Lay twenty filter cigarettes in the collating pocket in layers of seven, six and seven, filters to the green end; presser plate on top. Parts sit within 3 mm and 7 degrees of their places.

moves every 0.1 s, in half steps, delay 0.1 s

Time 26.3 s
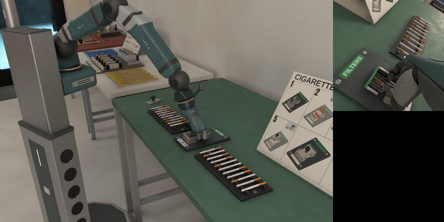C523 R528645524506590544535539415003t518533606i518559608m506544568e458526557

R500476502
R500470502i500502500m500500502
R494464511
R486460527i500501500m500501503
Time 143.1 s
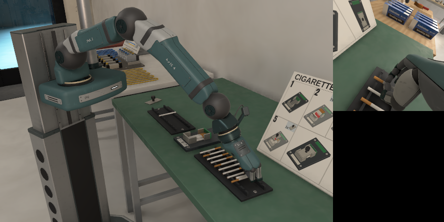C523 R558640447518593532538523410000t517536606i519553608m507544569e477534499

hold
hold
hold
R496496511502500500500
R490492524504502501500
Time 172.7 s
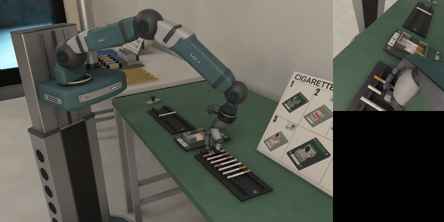C523 R536647489489587452464542584000t518537606i519554608m507543574e489538517

R500494498t500502499i500497499m500500497
R500488500m500500497
R498482500
R500478500m500500498
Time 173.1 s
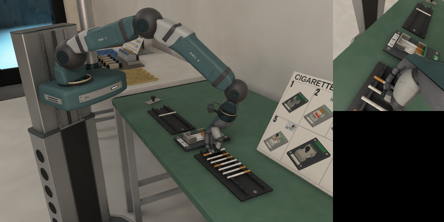C523 R536645489489587452464542584000t517537606i519553608m507543570e489537518

R500476500
R500480500
R500486500
R500492500
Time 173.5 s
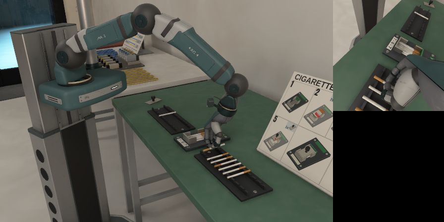C523 R536640489489587452465542584000t517537606i519553608m507543569e488533518

hold
hold
hold
R500498502498504500500
R499496504496510499500
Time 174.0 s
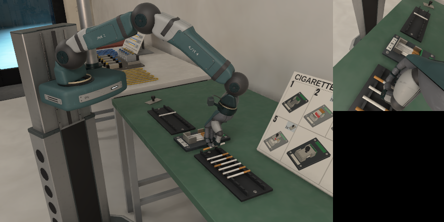C523 R536640489488587452465542584000t517537606i519553608m507543569e488533518

R499494508492520499500
R498494513489528498500
R499496518485540497500
R498496523481552497500
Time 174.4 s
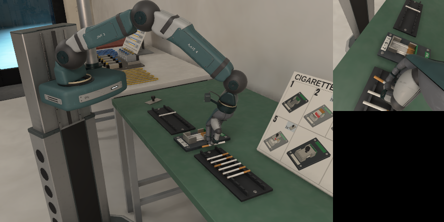C523 R536638491481583448480548585000t517537606i519553608m507543569e487531519

R498496525479564496500
R498498525479572494500
R497496527478582492500
R495496529480588489500
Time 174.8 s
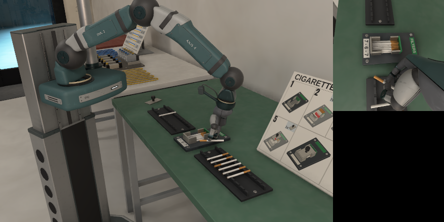C523 R535637498457576452524561575000t517537606i519553608m507543569e487527522

R495496527482590489500
R494498525484592489500
R494498525488592488500
R493496528489592486500
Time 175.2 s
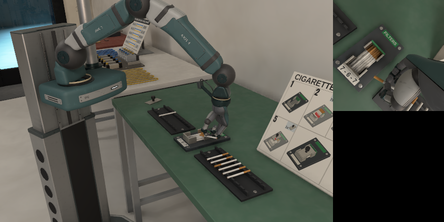C523 R533637505438576479569565533000t517537606i519553608m507543569e484521524

R488496526491594485500
R486496527495594485500
R486498527497594484500
R487498529501592484500
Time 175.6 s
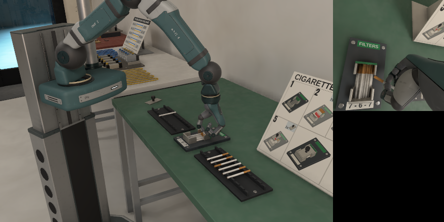C523 R531636512446582517578557475000t517537606i519553608m507543569e479513526

R487500529503588483500
R486500527505582483500
R486500523505570485500
R487502521508558486500
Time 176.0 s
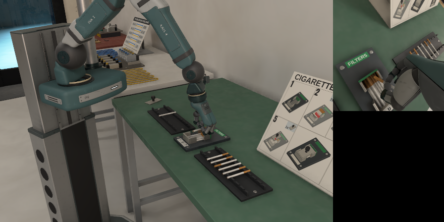C523 R529637520478586545554550432000t517537606i519553608m507543569e474506528

R491504518506546491500
R494504513507536493500
R495504509503524495500
R497506505501514496500
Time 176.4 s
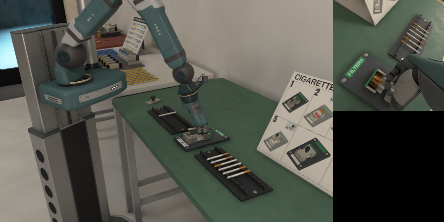C523 R528637523500585553533550420000t517537606i519553608m507543569e471503530

R498508502502506498500
R498510500
R500508500500500500500
R500506500
